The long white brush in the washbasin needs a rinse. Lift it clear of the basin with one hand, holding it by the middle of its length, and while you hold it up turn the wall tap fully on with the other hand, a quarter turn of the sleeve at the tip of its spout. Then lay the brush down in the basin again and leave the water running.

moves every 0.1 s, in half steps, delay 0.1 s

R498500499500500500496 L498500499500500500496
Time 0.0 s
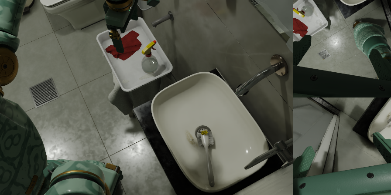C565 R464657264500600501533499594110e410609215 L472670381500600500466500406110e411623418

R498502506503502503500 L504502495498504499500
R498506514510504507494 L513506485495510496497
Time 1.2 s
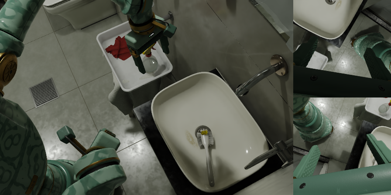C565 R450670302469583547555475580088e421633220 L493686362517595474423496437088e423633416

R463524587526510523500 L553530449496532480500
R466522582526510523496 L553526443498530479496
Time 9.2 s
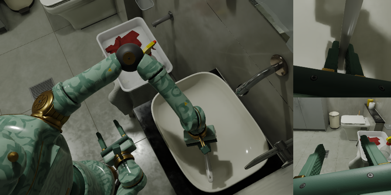C565 R444743335454511588586479547065e431749226 L532773321527591468404526493014e467693381

R533494483523508528500 L447414536466504515500
R540494473523510526500 L439420534464504516500
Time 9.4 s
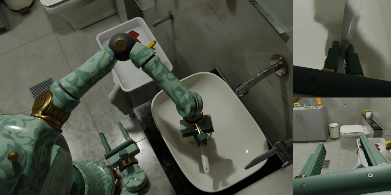C565 R448742333456499590589485543065e429754227 L527763325522587456403521491014e460694392

R544492467523510526497 L434430530466504517500
R547492462523508528500 L427438526465504518500
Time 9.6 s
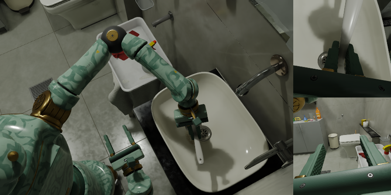C565 R453741330460487591592490538062e426758226 L520756329517582445401514490014e453697400

R548490460522508530500 L421444519464502520500
R548490458522510530500 L410454512466500521500
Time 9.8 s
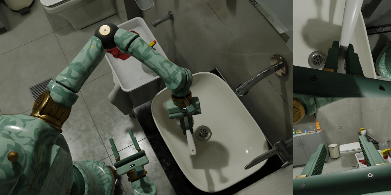C565 R458741325465475590594497535062e424761227 L512750331511575435401506489014e446702407

R548490460523510528496 L403462503468500522500
R547492464523510528500 L394474492471496525500
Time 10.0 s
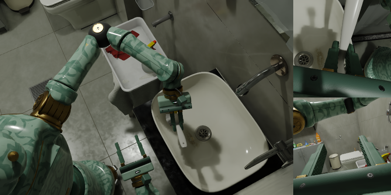C565 R464740320472464589595505532058e422764227 L502746331507567426401497488014e438710413

R542494471520510529500 L390484485477492526500
R538498478518510529500 L391490479486488525500
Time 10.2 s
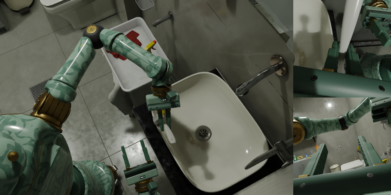C565 R469739317480454587595513529058e420766228 L490744330503561421402486485014e430719416

R531500487518510529497 L395492480491486522500e433562515
R520502498516510524500 L414490488497486518500e443544509
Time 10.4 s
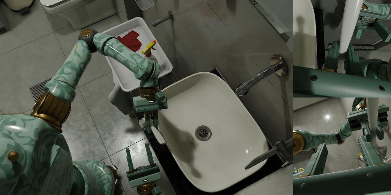C565 R473739315488446584594521527055e418768230 L479743327503559419404478480014e423726417

R511502505512508516500 L438486498500488513500
R505500504506504508500 L466490500502494507500
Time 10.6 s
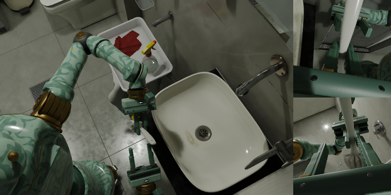C565 R474740316494442581593526525055e416770232 L472741327505559419407474476014e418730418

hold
hold
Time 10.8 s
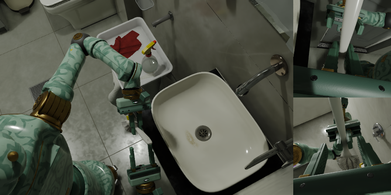C565 R474740316495442581593527525055e416771232 L471741327504559420407473475014e418730418

hold
L498498499
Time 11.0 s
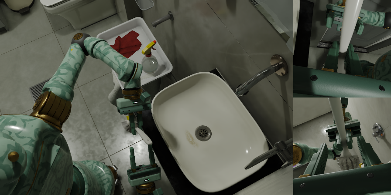C565 R474740316495442581593527525055e416771232 L471741327504559420407473475014e418730418

hold
hold
R498498499
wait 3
R497488516500500500496
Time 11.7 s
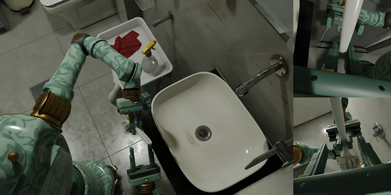C565 R474740316495442581593527525055e415771232 L471741327504559420407473475014e418730418

R496476532500500500493
R496466547
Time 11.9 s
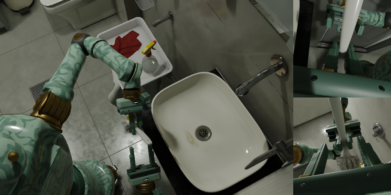C565 R474738318495442581593527525048e416770234 L471741327504559420407473475014e418730418

R496460553500500500496
R496464547
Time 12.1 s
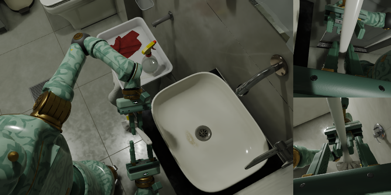C565 R474734324495442581593527525044e417768238 L471741327504559420407473475014e418730418

R497472537500500500496
R498480527
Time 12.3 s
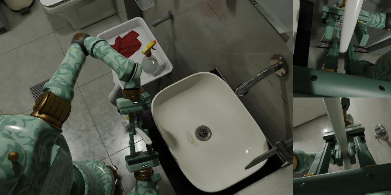C565 R473730329495442581593527525040e418767241 L471741327504559420407473475014e418730418

R498484520
hold
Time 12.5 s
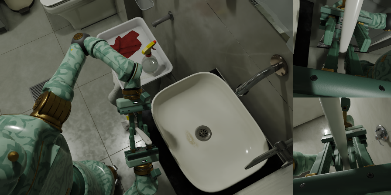C565 R473728331495441581593527525040e419766243 L471741327504559420407473475014e418730418

R497496503
R498498499
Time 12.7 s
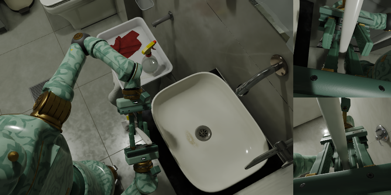C565 R473728332495442581593527525040e419766243 L471741327504559420407473475014e418730418

R500500500500500500460
R500500500
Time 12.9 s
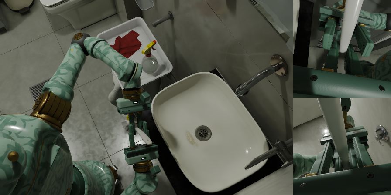C565 R473728332495442581593527525030e419766243 L471741327504559420407473475014e418730418

hold
hold
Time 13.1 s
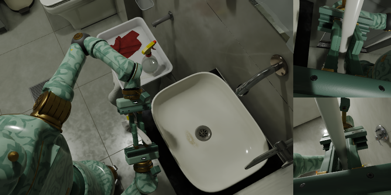C565 R473728332495442581593527525016e419766243 L471741327504559420407473475014e418730418

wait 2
L500500500500500500531
hold
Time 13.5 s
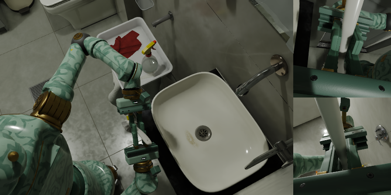C565 R473728332495442581593527525016e419766243 L471741327504559420407473475021e418730418

hold
hold
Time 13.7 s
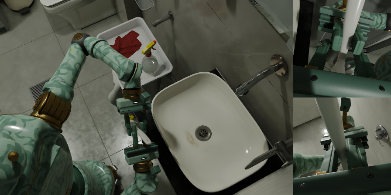C565 R473728332495442581593527525016e419766243 L471741327504559420407473475045e418730418

L497490510500500500503
L495474530
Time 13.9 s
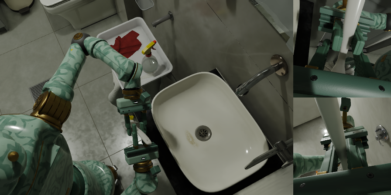C565 R473728332495442581593527525016e419766243 L471741328504559420407473475048e417730418

L505458544496494499500
L525446548492486500500
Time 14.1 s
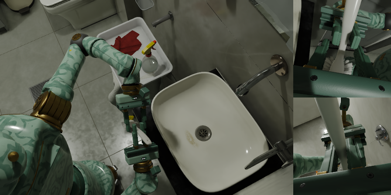C565 R473728332495442581593527525016e419766243 L471736333506558419407473474048e415732418

L550444534489476501504
L573446514485468502500
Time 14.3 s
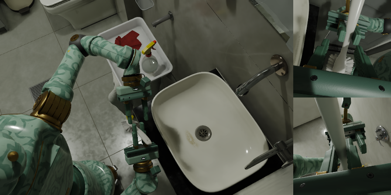C565 R473728332495442581593527525016e419766243 L476730337513555418410471467052e416732418

L586456499483466501500
L590462494484466499500
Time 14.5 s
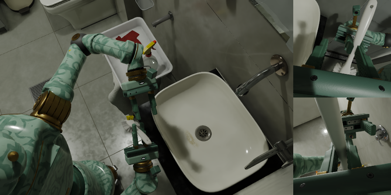C565 R473728332495442581593527525016e419766243 L486725337523550417415468458052e419729418

L590466494484464497505
R498498499 L589470496484464497500
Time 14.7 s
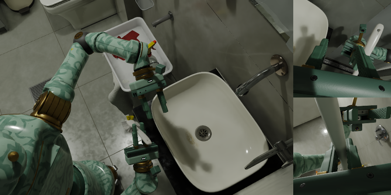C565 R473728332495442581593527525016e419766243 L496722336534545418421466449057e422727418

L585474501484464499500
L582476505484462497500
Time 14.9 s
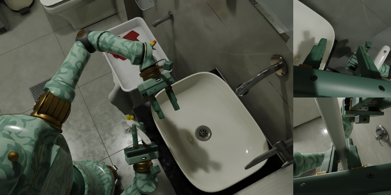C565 R473728332495442581593527525016e419766243 L505719336544541420428463441057e425724417

L577480509487462496504
L573482514487464496500
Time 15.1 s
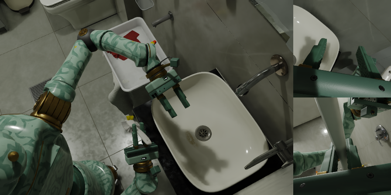C565 R473728332495442581593527525016e419766243 L514717337556536425436461434061e427721417

L571486520487464496500
L568490525489462496500
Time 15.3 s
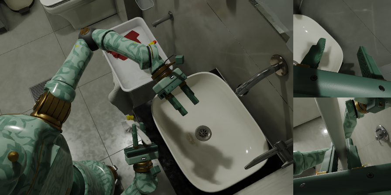C565 R473728332495442581593527525016e419766243 L521715339565532431445458428061e429719416

L565490533489462495505
L561490540490462493500
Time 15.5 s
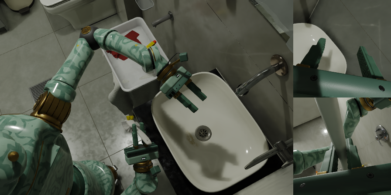C565 R473728332495442581593527525016e419766243 L529714343575529440455456423066e431717416

L559492547490462491500
L561492552491464489500
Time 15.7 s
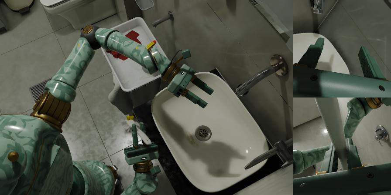C565 R473728332495442581593527525016e419766243 L535713348583524450465454419066e432716416

L559490546493468489504
L552488535495474490500
